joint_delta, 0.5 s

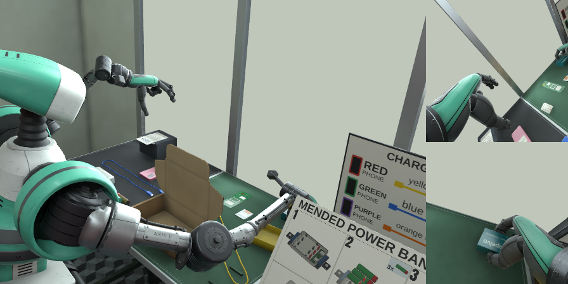R joints 69 28 -43 49 61 -47 12, 755 -242 20, 14 34 -93, 99 -4 13, 45, tips 15 15 124, 23 75 126, 6 75 125, -10 40 60, -21 40 54. L joints 64 56 -21 124 58 -81 31, 528 211 306, 40 -11 -91, -88 23 -42, 86, tips 15 3 124, 23 -97 126, 6 -97 125, -10 -40 66, -21 -39 60. Torso joints 222. Base. Camera -177 -893 751, 60 69 -40, 77 -64 5

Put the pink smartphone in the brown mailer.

R526518506543489449533485t501515498i499492499m500492498r500501496l500501498 L414528531430636589279500t500500500i500500500m500499500r500500500l501500500
